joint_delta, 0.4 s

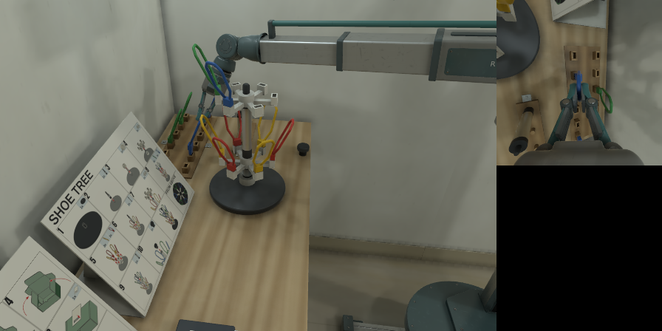R joints 18 84 196 196 23 -67 63, 946 -197 169, 39 26 -88, 91 0 40, 5. Torso joints 705. Base. Camera 652 834 749, 12 -80 -59, -99 -14 -1

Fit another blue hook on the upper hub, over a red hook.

R503572489489490427523495
